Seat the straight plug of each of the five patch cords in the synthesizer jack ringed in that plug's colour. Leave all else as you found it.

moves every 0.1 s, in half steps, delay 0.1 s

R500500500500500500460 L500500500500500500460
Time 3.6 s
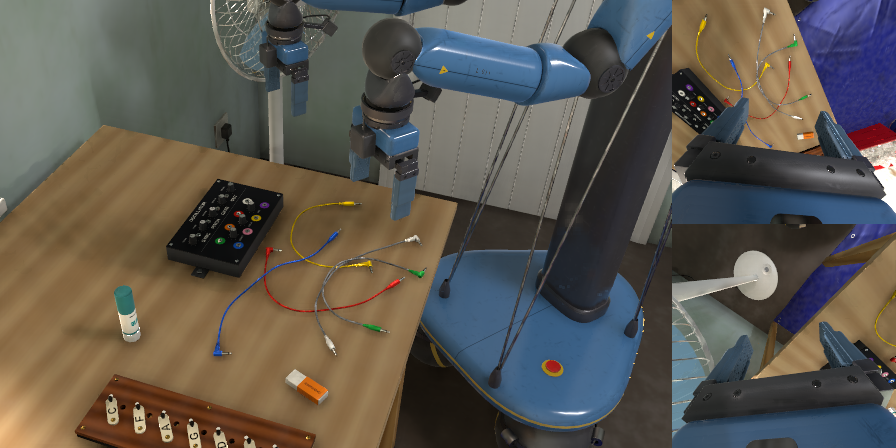C540 R478692566500600500554500416094e555637589 L519669464500600500554500416094e593626490

R500488484494494497460 L496500518500506500460
R497470457487488494460 L490502547500516500460
R496456437481482492500 L483504574500524500500
R495448425477478491460 L479504588500528500500
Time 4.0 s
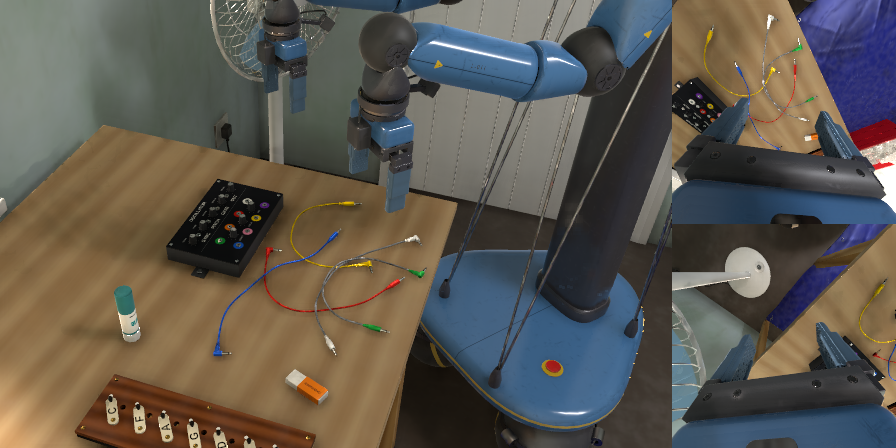C540 R477686558504600491561491421072e551635587 L517670473500600500544500410094e592627494

R496444417475476489460 L476504594500532500500
R497442413473474489500 L478504596500532500500
R495442413473474489500 L478504594502530500460
R495442413473476489500 L478504594502528500460
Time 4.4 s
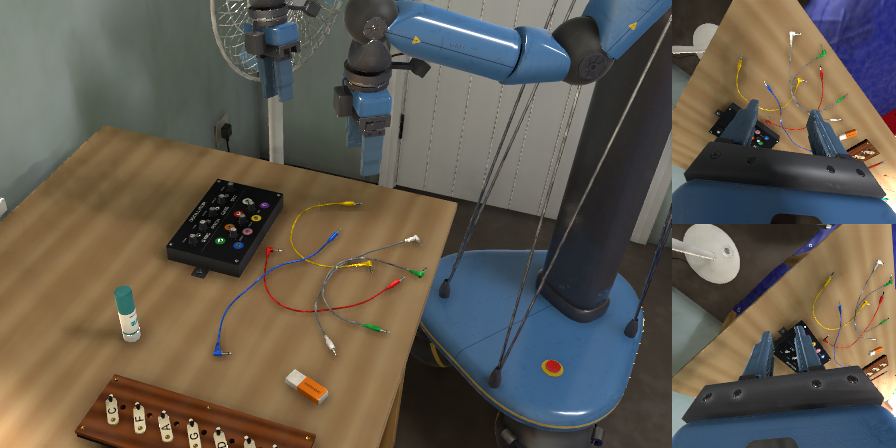C540 R476674539515595474573472438032e541630582 L512671494500600500522500402054e590626502

R495440411473476489500 L478504594500528500470
R495438411473474489500 L479504590500526500500
R495438411475476489500 L480504578502520500500
R495438409475478489500 L486502563502512500500
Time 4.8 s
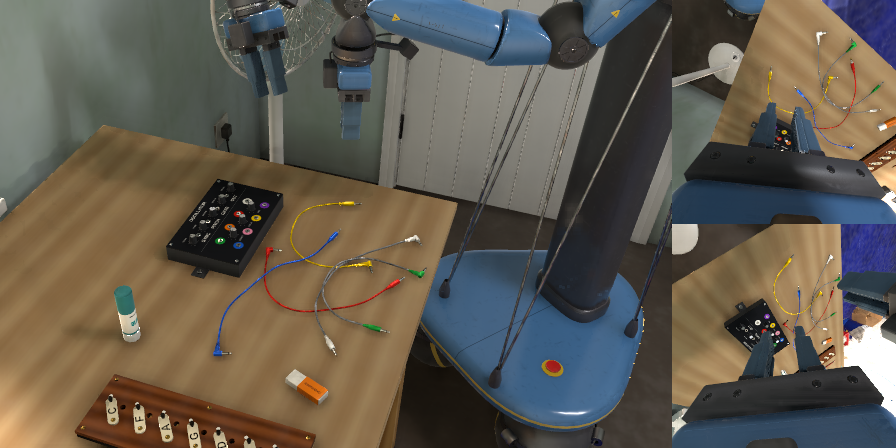C540 R475660519529587460580455459032e530622574 L507672514501600500503500400024e586624509

R495438409475478491500 L491500539
R495440413479480491500 L496500516
R496448423485486494500
R498458439490492497500
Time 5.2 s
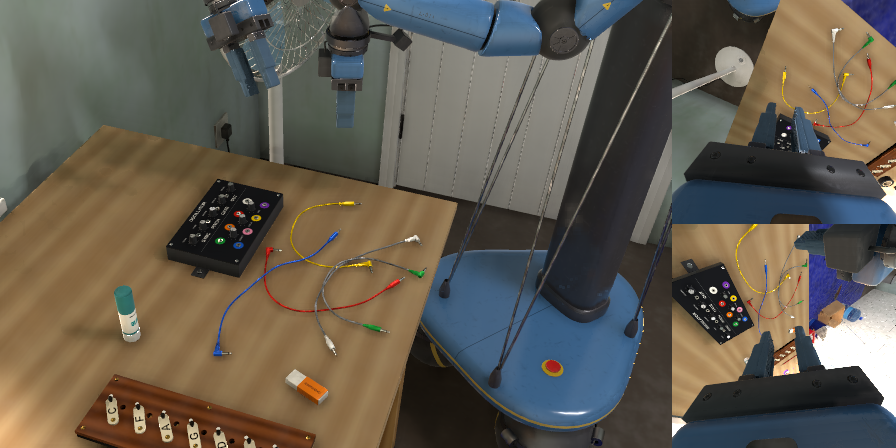C540 R473648500541578453581445479032e520609565 L506672519500600500501500400024e585623511

R499474464494496499500
hold
R500498498
hold
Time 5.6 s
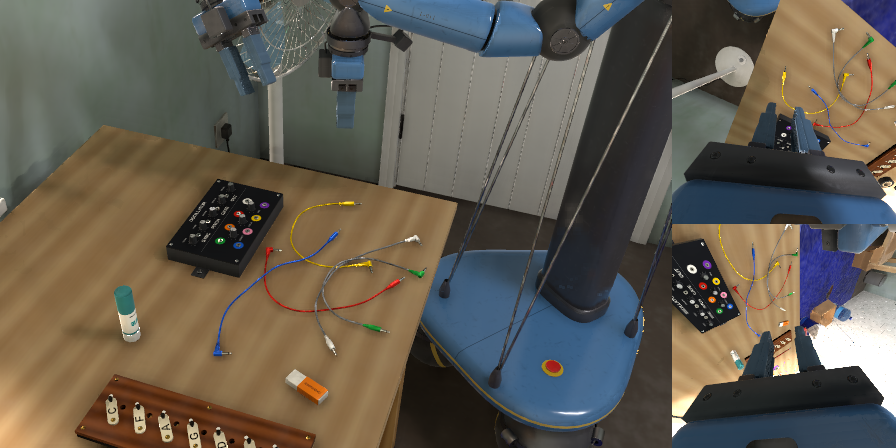C540 R473644496542577452581444482032e518606562 L506672519500600500501500400024e585623511

R500500500
R500504500 L500504498
R500514500e500514500 L502512498e502514500
R500526500e500528500 L502524500e502530500
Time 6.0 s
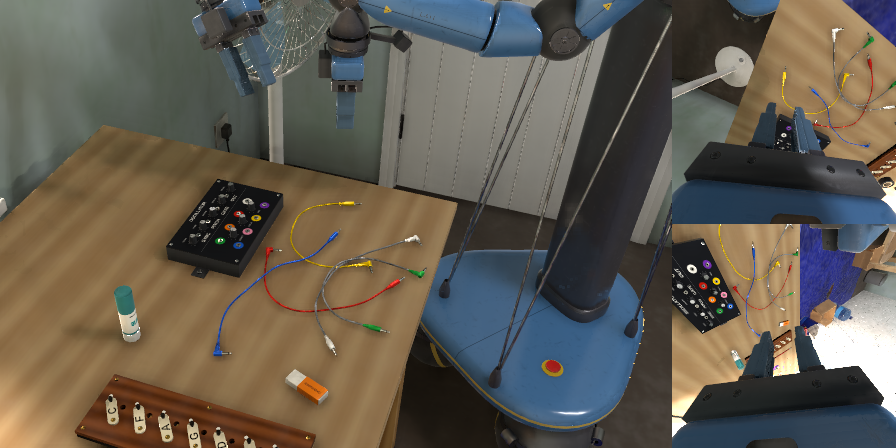C540 R473646495542577451581444482032e518607562 L506673519500600500501500400024e585624511

R500536502e500538500 L500538500e500540500
R500544502e500542500 L498546500e500542500
R500552500e500542500 L500552500e502544500
R500548500e500542500 L500546500e502542500
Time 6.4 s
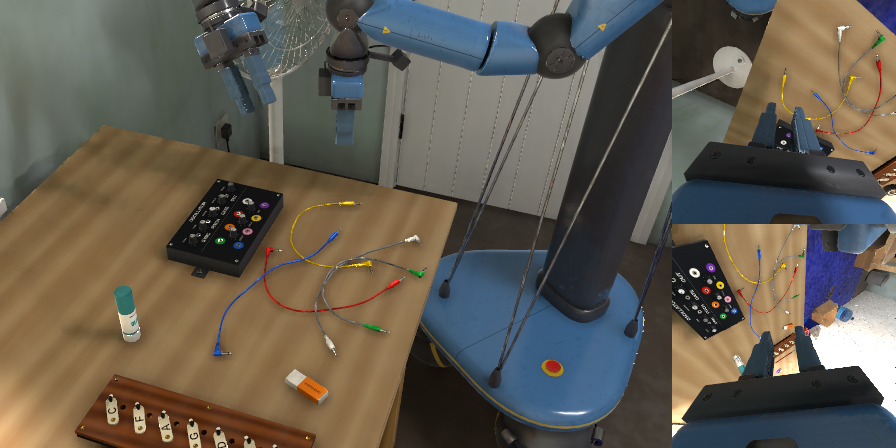C540 R473656496542577452581444482032e518616563 L506684519500600500501500400024e585633511

R502540500e500540500 L500540500e500542500
R502538500e500540500 L500538500e500540500
R502538500e500540500 L502540502e502540500
R500538500e500538500 L500540502e502540500
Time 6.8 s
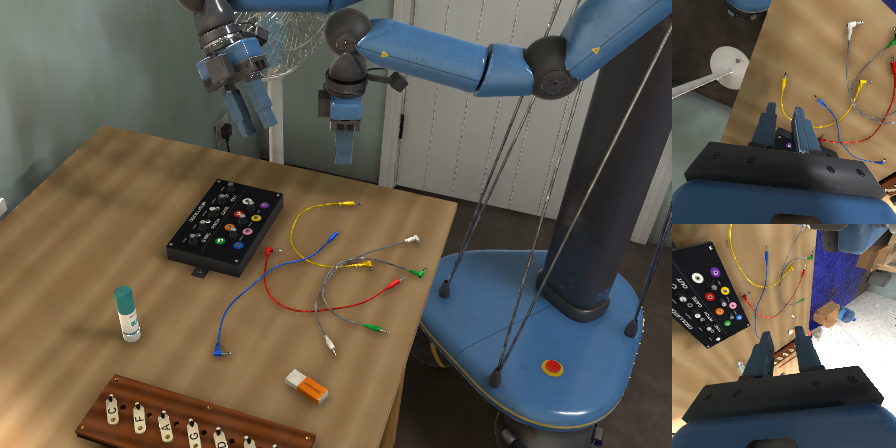C540 R473665496542577452581444482032e518625563 L506693519500600500501500400024e585642511

R500538500e500538500 L500538500e500540500
R500538500e500538500 L500536500e500540500
R500538500e500538500 L500538500e500540500
R500536500e500540500 L500538500e500540500
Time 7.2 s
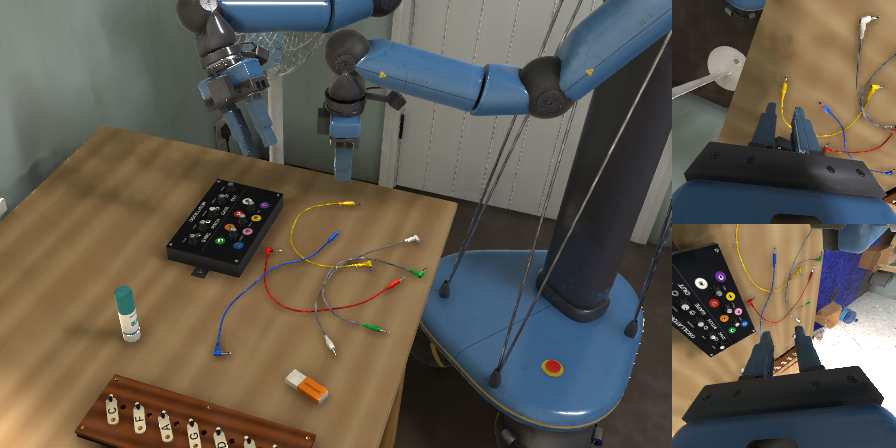C540 R473674496542577452581444482032e518634563 L506702519500600500501500400024e585651511

R500538500e500540500 L500538500e502542500
R500536500e500540500 L500536500e502542500
R500526500e500538500 L502526500e500540500
R502512500e500524500 L500512500e500524500
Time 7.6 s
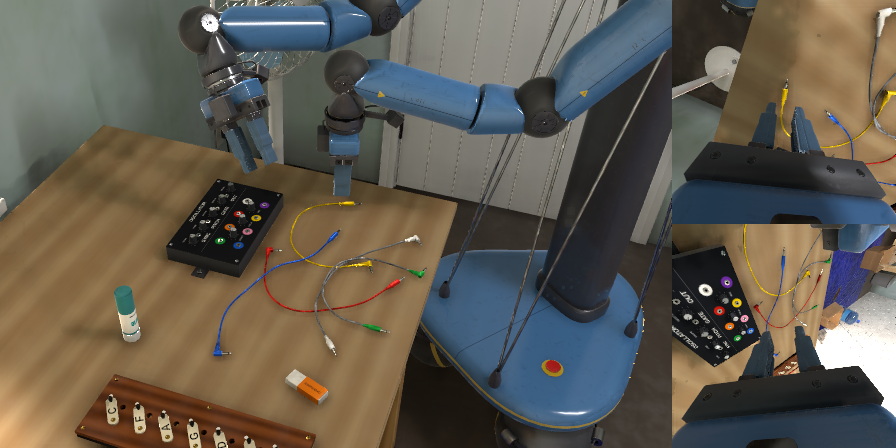C540 R473682496542577452581444482032e518642563 L506709519500600500501500400024e585660511

hold
hold
hold
R500502500
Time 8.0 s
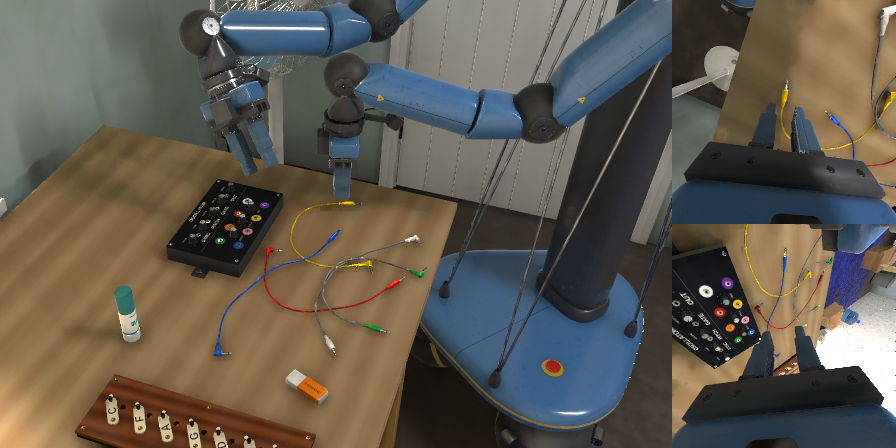C540 R473682496542577452581444482032e518643563 L506709519500600500501500400024e585660511

hold
L514506502
L536514503500498500500
L546524504
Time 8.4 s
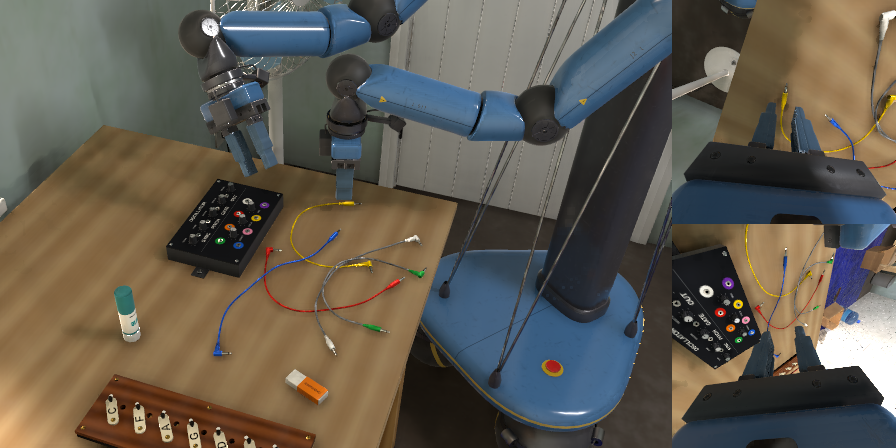C540 R473682496542577452581444482032e518643563 L510711519500600500502500400024e589663511

L542530503500498500500
L530530502
L516526502
L506516501
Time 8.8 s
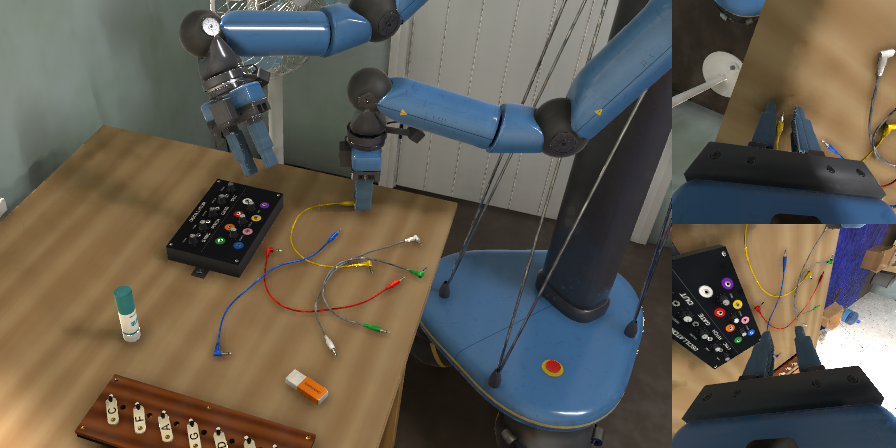C540 R473682496542577452581444482032e518643563 L516717520500600500503500400024e595667511

hold
L500502500
L500502500500500500476
hold
hold
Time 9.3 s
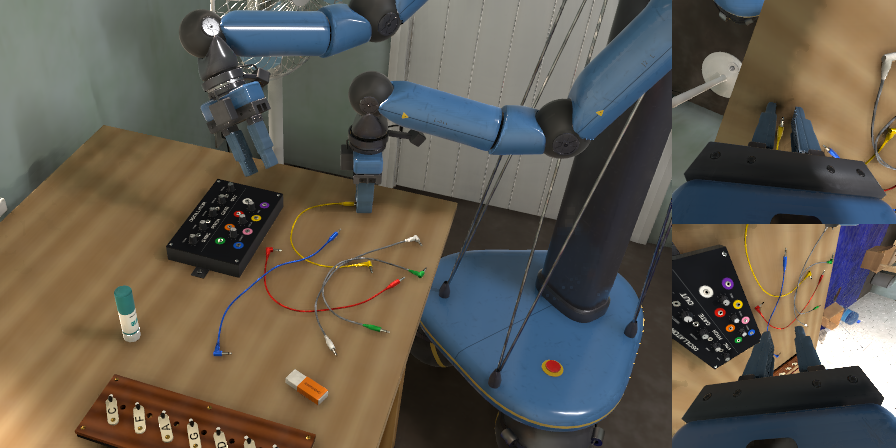C540 R473682496542577452581444482032e518643563 L517718520500600500503500400021e596667511

hold
hold
hold
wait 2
R513500508499504494500 L500490500
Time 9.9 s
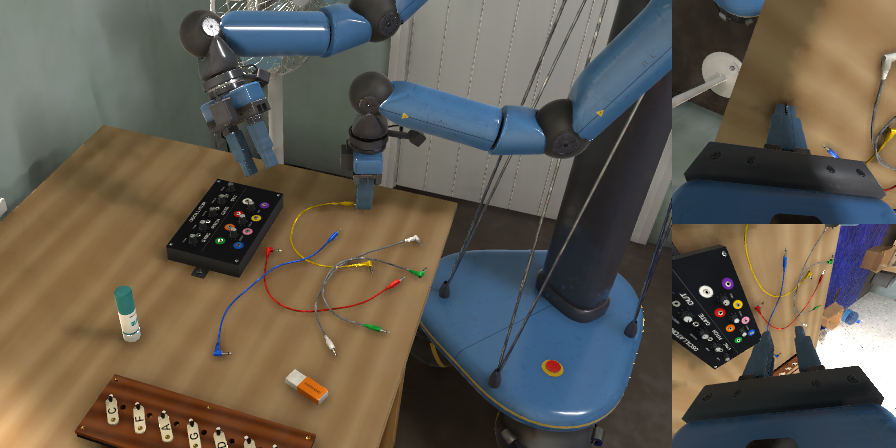C540 R473682496542577452581444482032e518643563 L517718520500600500503500400002e596667511

R526500515499510490500 L500474498500500502500
R538502521498512488500 L501456490499506510500
R543500524496514485500 L504448482498514516500
R547500526496516483500 L505454474496518520500
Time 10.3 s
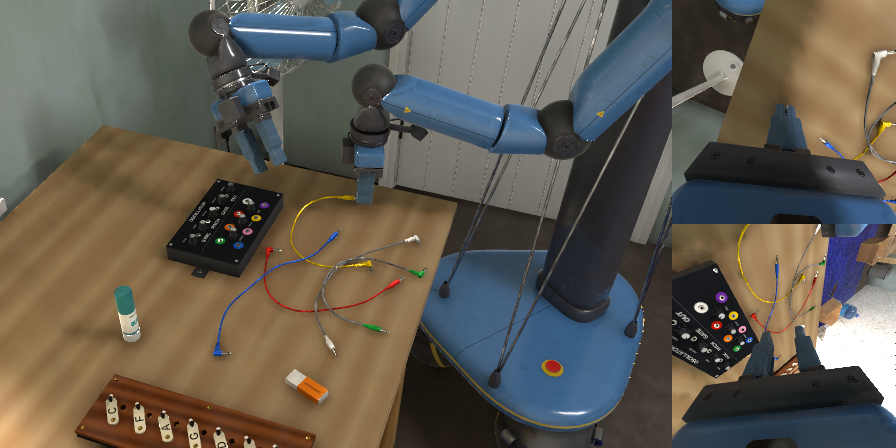C540 R479682499544573447575438477032e525653568 L517711518495600500499500400002e598669510

R549502526498516482500 L504466470495520524500
R551504525496516481500 L504472470497520526500
R551504525496516481500 L506474470497520526500
R551504527496514481500 L506478470495520526500
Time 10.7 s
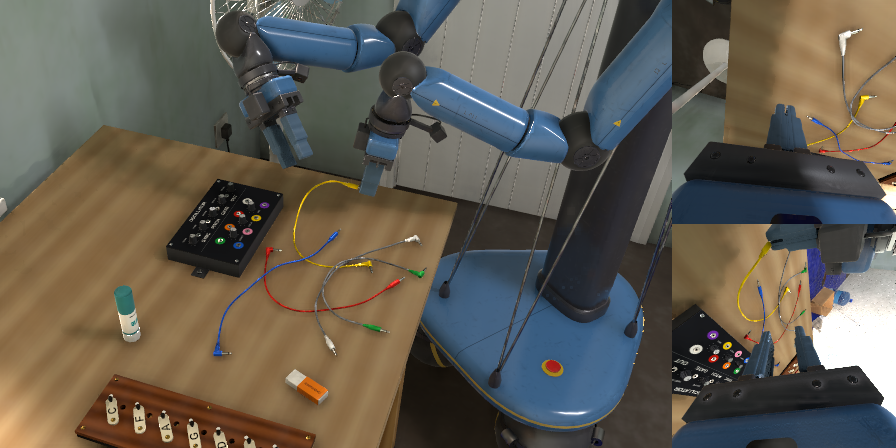C540 R490683504545565440563428470032e535663575 L518703512477597499484496401002e608673508

R551504525496514483500 L503480472495522526500
R554504523496516483500 L502480472495522526500
R554504521496516483500 L502480472497520526500
R550506518498514484500 L499480474497520524500
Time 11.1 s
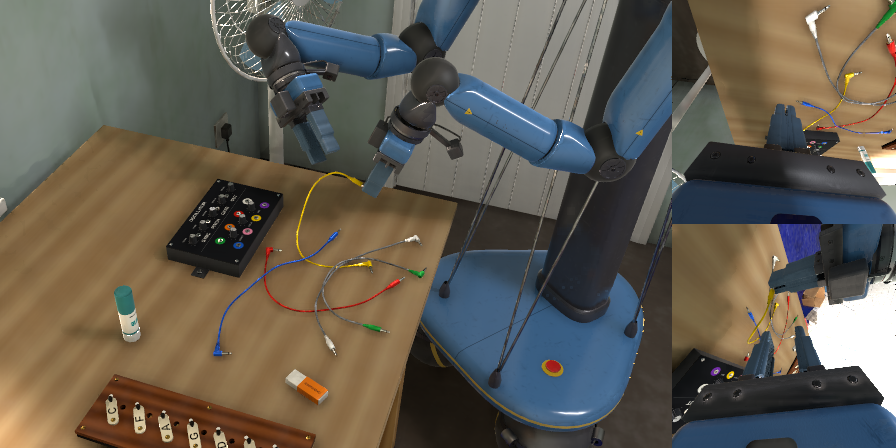C540 R502684510545558432549420465032e548671582 L518699505458591502470488405002e618676505

R547508512498510486500 L497480477495518524500
R536510501497506492500 L494482483496514520500
R523510493 L491484491498510514500
R511506493500500498500 L493490495499506508500
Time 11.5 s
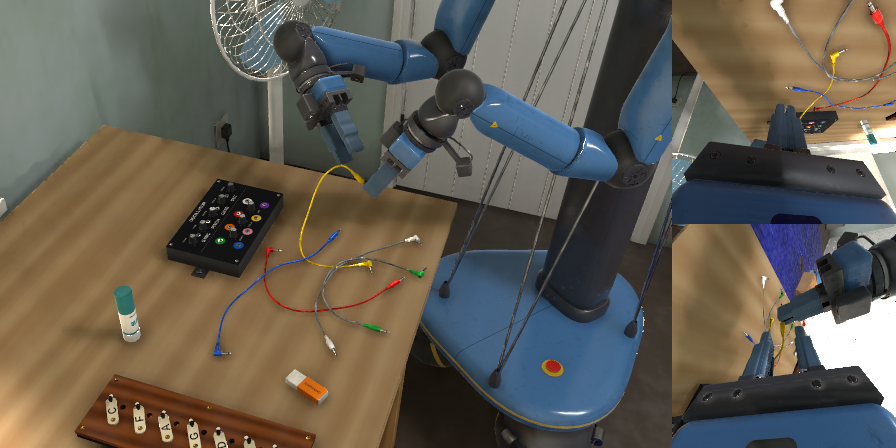C540 R511686511545553428540416463032e556674585 L517694501445583506461480410002e623677505

hold
hold
L502500502
hold
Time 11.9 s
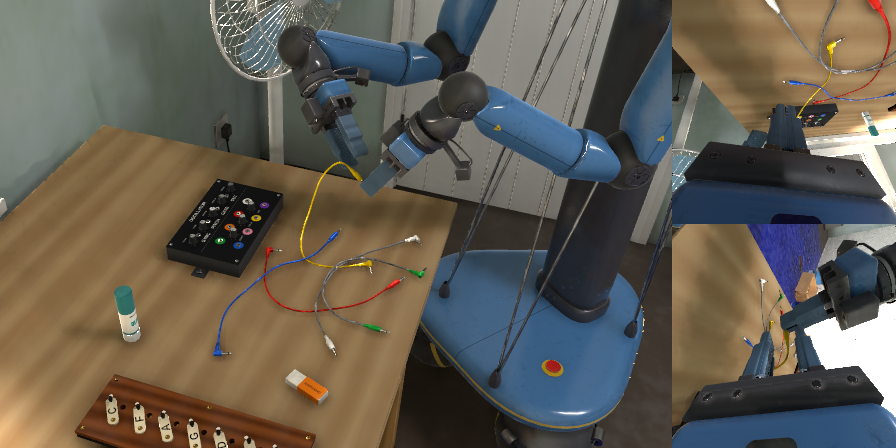C540 R512686510545553428539416463032e556674585 L517694501443582506460479411002e623677504

hold
L500500500
hold
hold
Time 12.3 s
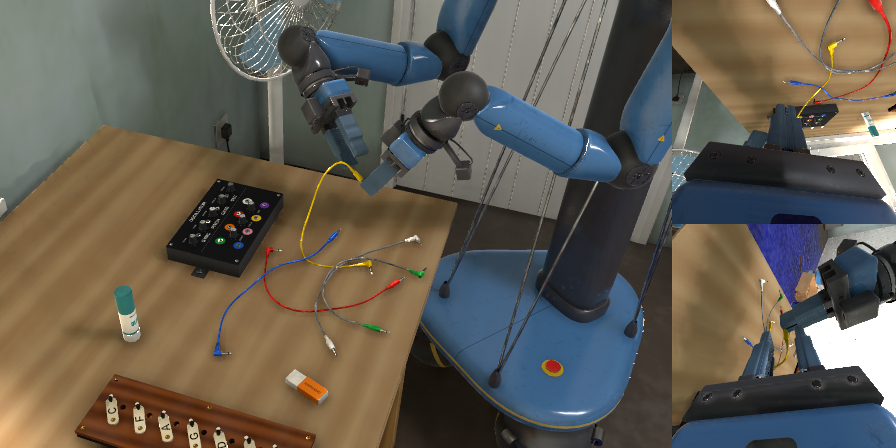C540 R512686510545553428539416463032e556674585 L517694501443582506460479411002e623677504

R501508478
R500518456
R499518458
R498512469
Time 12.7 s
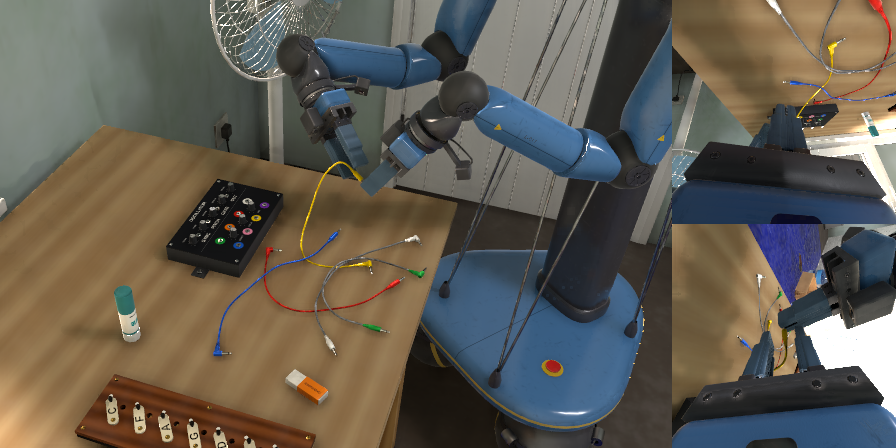C540 R512689503546553428539416463032e554673583 L517694501443582506460479411002e623677504

R498504484
hold
hold
R500500502500502500468
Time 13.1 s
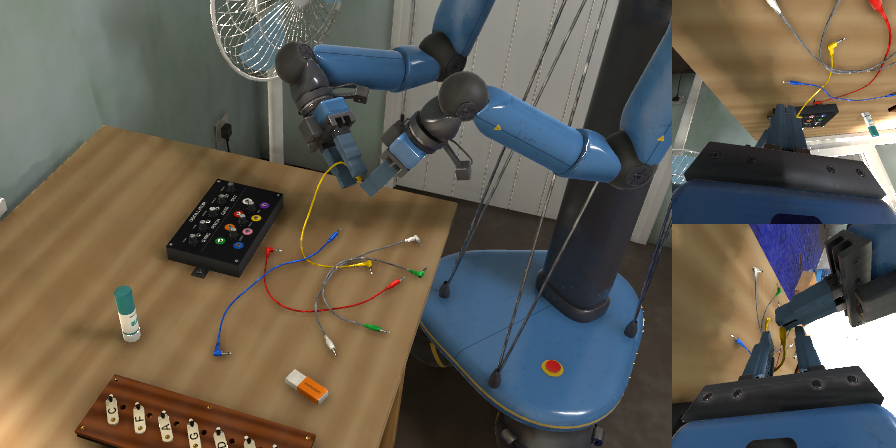C540 R511690501546553428539416463032e553673582 L517694501443582506460479411002e623677504

R500500500
hold
hold
hold
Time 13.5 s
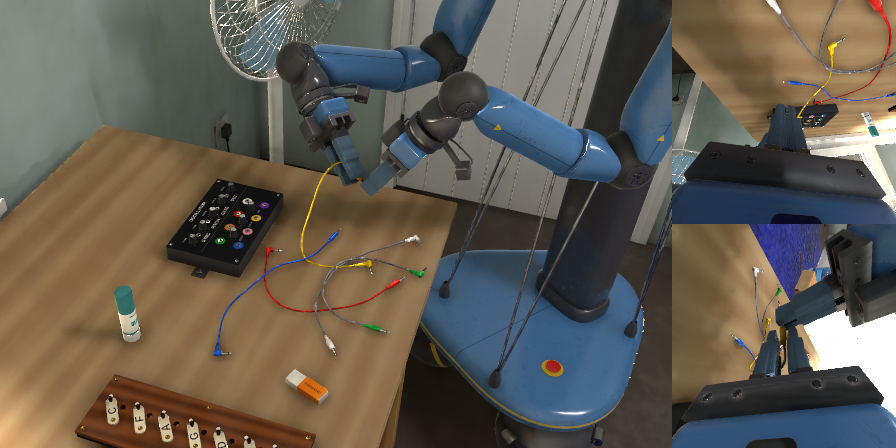C540 R511690501545553428539416463007e554673582 L517694501443582506460479411002e623677504

hold
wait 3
L500500500500500500522
hold
hold
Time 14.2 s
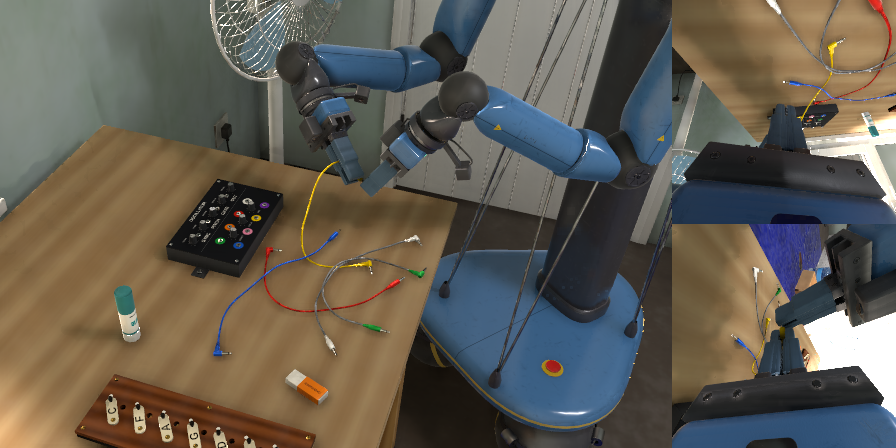C540 R511690501545553428539416463007e554673582 L517694501443582506460479411002e623677504

hold
hold
hold
hold
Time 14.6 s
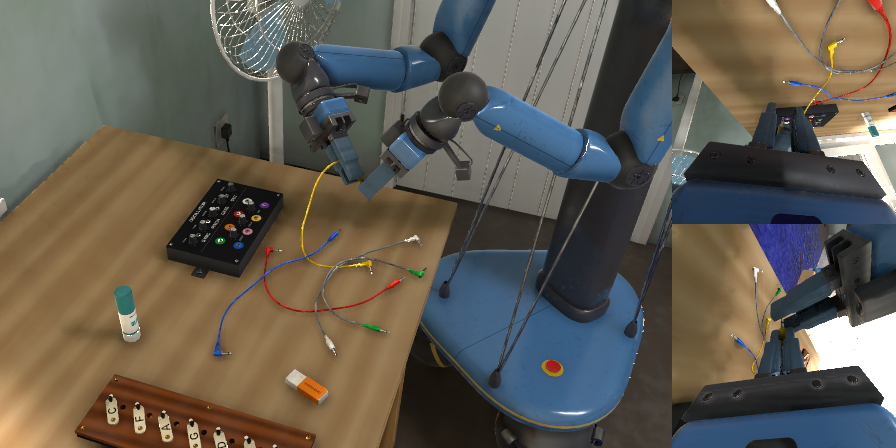C540 R511690501545553428539416463007e554673582 L517694501443582506460479411024e623677504

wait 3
R493498505 L512490498
R485498508500498502500 L523482495502498498500
R475498505499490510500 L517484492505488495500
R469498502499480520500 L507490491507478491500
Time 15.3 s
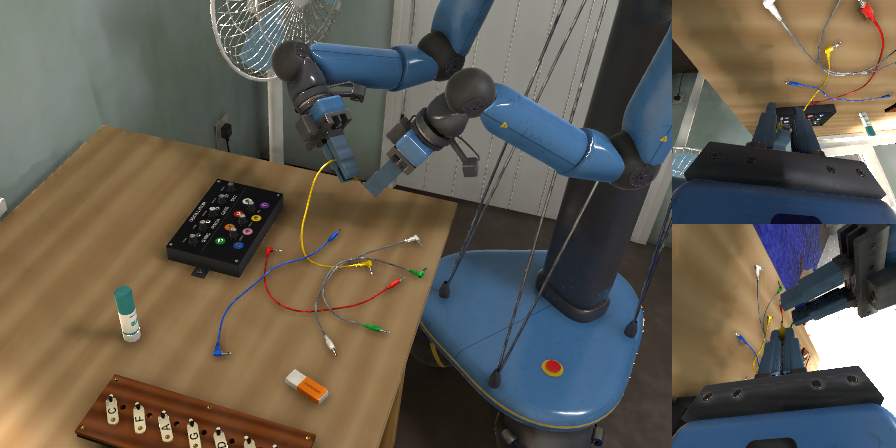C540 R508690502546554429543417465007e551672581 L520691500444583506463481409024e624677504

R470498500499476524500 L497498492507470489500
R472500497499476526500 L491506493508468487500
R472498497501474526500 L489508495508468487500
R474498497501474526500 L489508495509468489500
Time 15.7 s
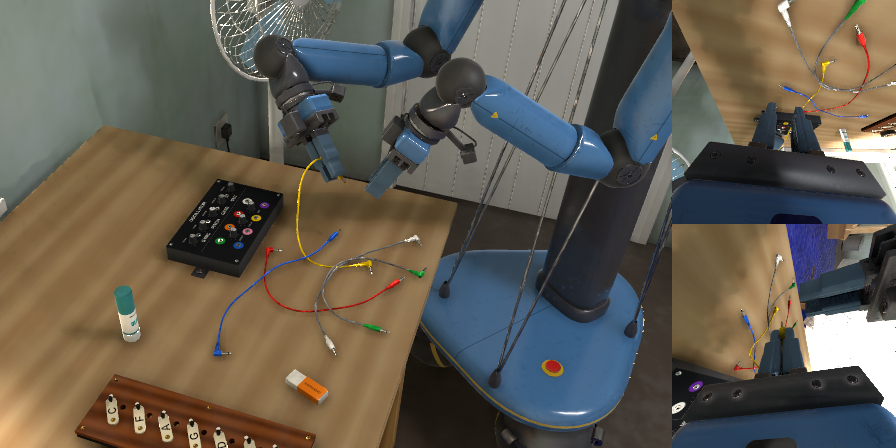C540 R502689502547563438564427475007e543667576 L518692498452588498484489402024e618676504

R474498497499474526500 L487508494509468489500
R474498495499474526500 L487510494508468487500
R474498495499474526500 L487512494508468487500
R474500497499474526500 L485512494510466487500
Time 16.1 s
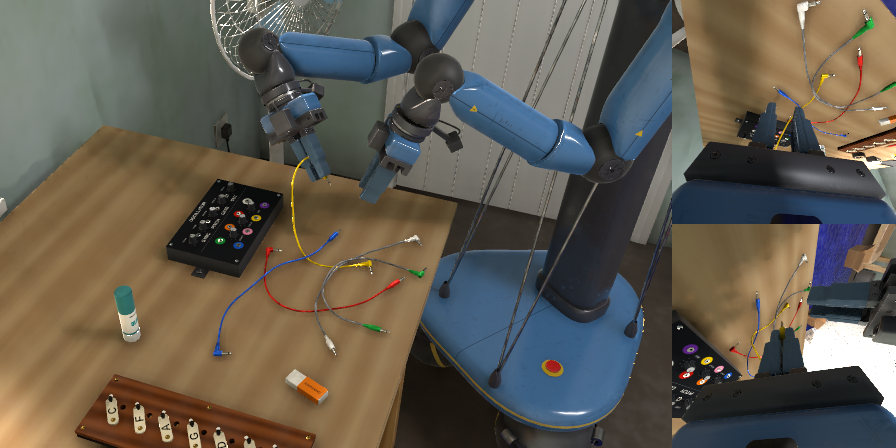C540 R496689501546571447580441490007e537663572 L515694497461592494508496400024e611674505

R474500497501476526500 L485510494510466487500
R474500495500476528500 L484512496509468489500
R474500495498474528500 L484514496507468489500
R472502495499474526500 L485512494508468487500
